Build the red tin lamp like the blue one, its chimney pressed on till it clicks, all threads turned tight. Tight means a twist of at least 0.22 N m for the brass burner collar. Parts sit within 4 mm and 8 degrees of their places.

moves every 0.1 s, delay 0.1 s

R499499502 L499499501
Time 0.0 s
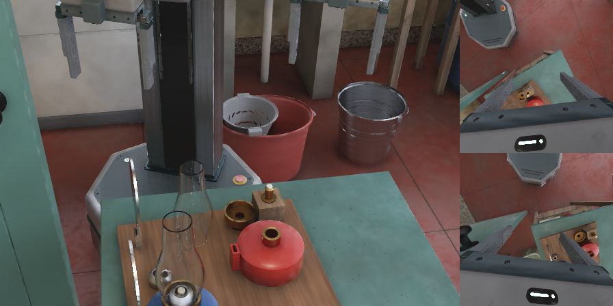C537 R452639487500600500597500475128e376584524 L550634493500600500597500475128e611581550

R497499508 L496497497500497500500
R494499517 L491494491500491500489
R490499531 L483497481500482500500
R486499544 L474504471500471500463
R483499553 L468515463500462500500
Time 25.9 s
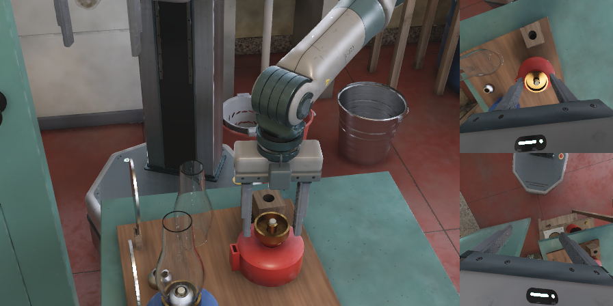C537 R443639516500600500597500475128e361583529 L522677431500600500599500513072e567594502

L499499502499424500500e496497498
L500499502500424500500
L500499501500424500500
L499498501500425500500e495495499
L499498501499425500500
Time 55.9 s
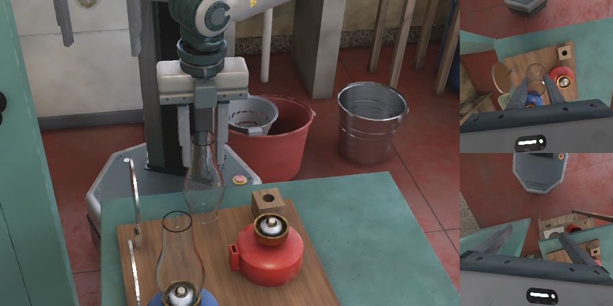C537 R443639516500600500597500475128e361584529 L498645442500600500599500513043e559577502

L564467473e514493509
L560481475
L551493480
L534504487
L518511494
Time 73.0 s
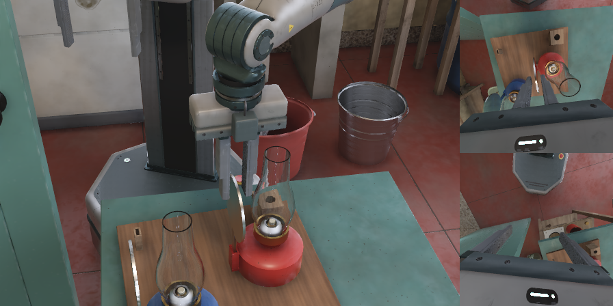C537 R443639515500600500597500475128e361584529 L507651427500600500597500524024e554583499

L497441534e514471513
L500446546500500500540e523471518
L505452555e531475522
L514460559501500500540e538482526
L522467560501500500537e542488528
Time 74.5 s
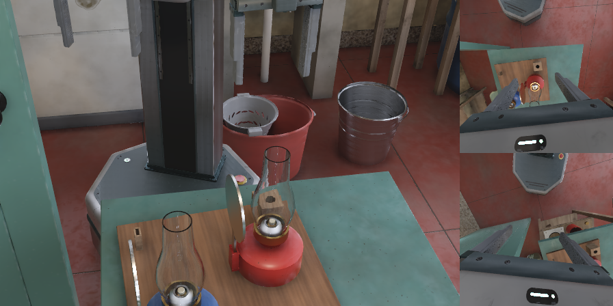C537 R443639516500600500597500475128e361584530 L521622463500600500597500524100e584571519

hold
hold
hold
hold
hold
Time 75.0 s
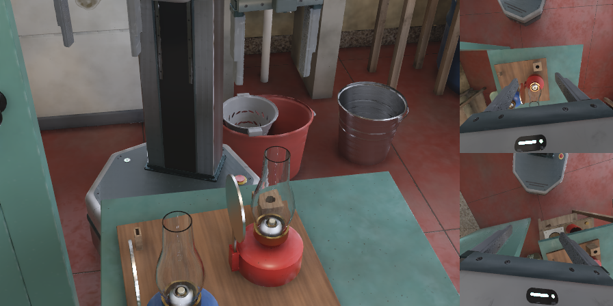C537 R443639516500600500597500475128e361584529 L521622463500600500597500524100e584571519

hold
hold
hold
hold
hold
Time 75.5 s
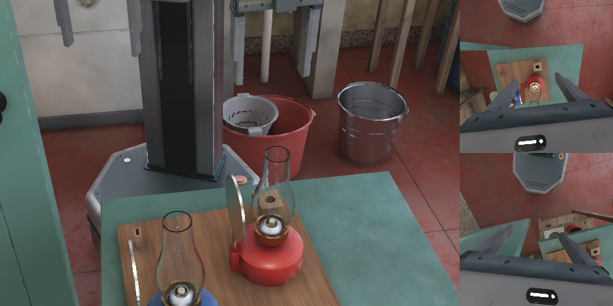C537 R443639516500600500597500475128e361584530 L521622463500600500597500524100e584571519

done
